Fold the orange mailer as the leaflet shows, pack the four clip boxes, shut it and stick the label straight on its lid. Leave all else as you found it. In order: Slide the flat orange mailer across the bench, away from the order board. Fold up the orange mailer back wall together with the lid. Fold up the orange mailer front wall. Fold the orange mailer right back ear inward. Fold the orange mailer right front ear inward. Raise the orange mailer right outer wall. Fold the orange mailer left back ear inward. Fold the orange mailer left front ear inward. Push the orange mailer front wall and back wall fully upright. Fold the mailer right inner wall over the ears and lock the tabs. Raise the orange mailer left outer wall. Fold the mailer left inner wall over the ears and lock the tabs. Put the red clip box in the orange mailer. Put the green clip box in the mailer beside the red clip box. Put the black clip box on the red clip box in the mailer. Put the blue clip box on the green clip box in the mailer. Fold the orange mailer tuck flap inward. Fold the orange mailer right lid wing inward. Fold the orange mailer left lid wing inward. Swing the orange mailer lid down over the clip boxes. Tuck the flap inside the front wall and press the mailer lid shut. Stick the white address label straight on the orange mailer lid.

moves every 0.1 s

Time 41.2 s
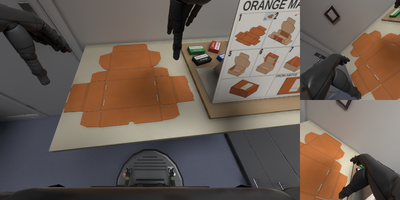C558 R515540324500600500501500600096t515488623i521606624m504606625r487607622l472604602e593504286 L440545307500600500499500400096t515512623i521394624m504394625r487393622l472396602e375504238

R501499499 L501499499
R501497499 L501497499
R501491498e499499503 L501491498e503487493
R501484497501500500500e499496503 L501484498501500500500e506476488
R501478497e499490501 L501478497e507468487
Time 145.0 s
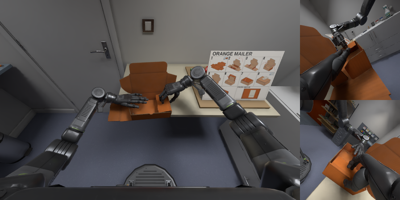C549 R525623353476597496405475483037t515521624i524572625m507574625r490540567l479539559e593593295 L474637348548588494412547488030t557397574i527356597m504346602r483358601l459377583e410614278

R500501499500500497500m499500501 Lt499499500l501502503
R500505499501500493500 L500499499
R499509499502500490500 Lt501500500l500500501
R499511499502500489500m500499500 Lt499500500
R499509499502500492500
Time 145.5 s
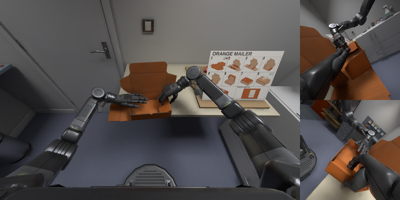C549 R525626353488599497402487483037t515521624i524572625m506574626r490540567l479539559e592592297 L474637348548588494412547488030t557396574i527356597m504346602r483358601l460377585e410614278

R500504499501500496500
Rm500498500
Ri500500501
hold
hold
hold
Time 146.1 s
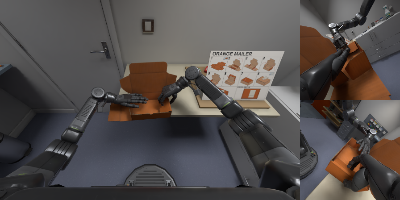C549 R525627353491600498402491482037t515521624i524573626m506573626r490540567l479539559e592592297 L474637348548588494413547488030t556396574i527356597m504346602r483358601l460377585e410614278

Rm500498499 L500498497
L500497496
Ri500499499m500498499
hold
hold
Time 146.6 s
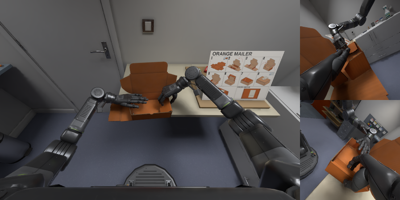C549 R525627353491600498402491483036t515521624i524572625m506572625r490540567l479539559e592592297 L474637348548588494412547488030t556396574i527356597m504346602r483358601l460377585e410614278

hold
R500501499502499493500t500504500i500501500m500500501
R499502499503497486500m500501500 Lr500501500
R498503499504496482500t500504500 Lr500497496
R498503499504496481500t500504500i500501500
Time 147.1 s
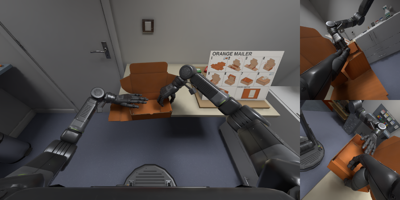C549 R525628353511599502403511479034t515524624i524574625m506573625r490540567l479539559e590589300 L474637348548588494412547488030t556396574i527356597m504346602r483359603l460377585e410614278

R498504498505496482500t500506499i500497500m500496500r500500499
R499505498504496483500r500500498l500500499
R499509498503497486500t500506499i499496500m500496500r500500497l500500498
R500511499503499490500t500507498i500496499m500497499l500500498
R501511499502499494500t500509498i500496499m500497499r500501498l500500498
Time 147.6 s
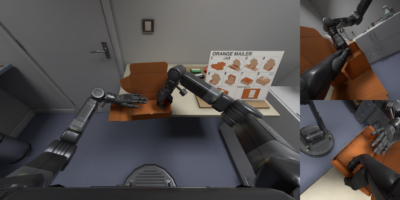C549 R526632353534593509410536476028t516527624i524570625m506569624r490540564l479540557e585586305 L474637348548588494413547488030t556396574i527356597m504346602r483358601l460377585e410614278

R502507499t500509498m500496499r500501498
R504507499500500499500t500511498i500496500
R505508499t500512497l500500499 L501500500
R506508499t500514497i499495500m500496499r500500499
hold
